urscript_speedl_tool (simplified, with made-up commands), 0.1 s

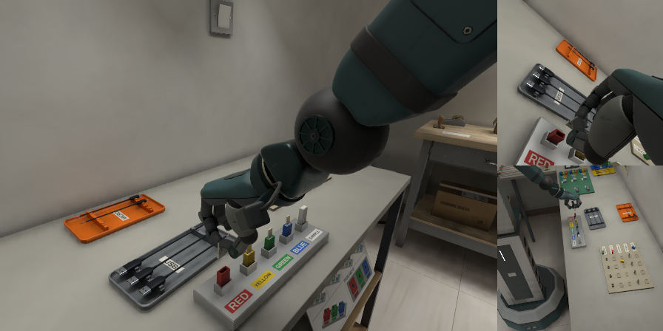R -26 242 322, -8 99 8, -68 -12 73, 0, tips 18 38 106, 19 51 108, 7 45 63. Base. Camera 328, 2 35 94, 100 -5 0

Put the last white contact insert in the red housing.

speedl(in_tool([-0.007, -0.013, 0.029, 0.04, 0.01, 0.05]), a=5)
rq_move(255)
set_thumb([0.000, 0.000, 0.000])
set_index([0.000, 0.000, 0.000])
set_middle([0.000, 0.000, 0.000])
set_base([0.000, 0.000, 0.00])
